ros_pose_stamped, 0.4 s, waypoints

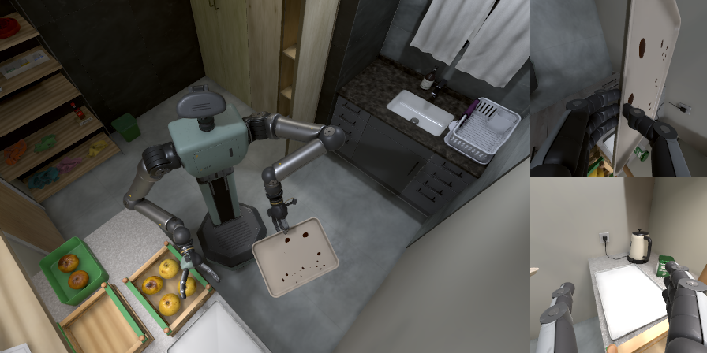R 565 -258 1169, 98 1 -18, 2 -100 5, 126, tips 0 -75 145, 23 74 147, 0 74 147, -23 74 147. L 484 168 1169, 57 -1 -82, 82 1 57, 0, tips 0 12 144, 23 -6 145, 0 -5 145, -23 -6 145. Base. Camera 892 -119 2427, -48 22 -85, 42 91 0
right_pose: {position: {x: 0.5648, y: -0.2583, z: 1.1693}, orientation: {x: 0.768, y: 0.026, z: 0.640, w: 0.014}}
right_gripper: {position: 0.1261}
right_thumb: {thumb_x: 0.0000, thumb_y: -0.0753, thumb_z: 0.1451}
right_index: {index_x: 0.0230, index_y: 0.0737, index_z: 0.1467}
right_middle: {middle_x: 0.0000, middle_y: 0.0737, middle_z: 0.1467}
right_ring: {ring_x: -0.0230, ring_y: 0.0737, ring_z: 0.1467}
left_pose: {position: {x: 0.4837, y: 0.1682, z: 1.1692}, orientation: {x: 0.672, y: 0.677, z: 0.210, w: 0.216}}
left_gripper: {position: 0.0000}
left_thumb: {thumb_x: 0.0000, thumb_y: 0.0119, thumb_z: 0.1443}
left_index: {index_x: 0.0230, index_y: -0.0056, index_z: 0.1454}
left_middle: {middle_x: 0.0000, middle_y: -0.0054, middle_z: 0.1455}
left_ring: {ring_x: -0.0230, ring_y: -0.0057, ring_z: 0.1452}
base: {forward: 0.0000, left: 0.0000, turn_left: 0.000}

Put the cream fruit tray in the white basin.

right_pose: {position: {x: 0.5623, y: -0.2627, z: 1.1695}, orientation: {x: 0.767, y: 0.025, z: 0.641, w: 0.013}}
left_pose: {position: {x: 0.4814, y: 0.1636, z: 1.1713}, orientation: {x: 0.671, y: 0.676, z: 0.214, w: 0.217}}
left_thumb: {thumb_x: 0.0000, thumb_y: -0.0139, thumb_z: 0.1284}
left_index: {index_x: 0.0230, index_y: 0.0029, index_z: 0.1420}
left_middle: {middle_x: 0.0000, middle_y: 0.0039, middle_z: 0.1420}
left_ring: {ring_x: -0.0230, ring_y: 0.0026, ring_z: 0.1418}
base: {forward: 0.0075, left: 0.0042, turn_left: 0.040}
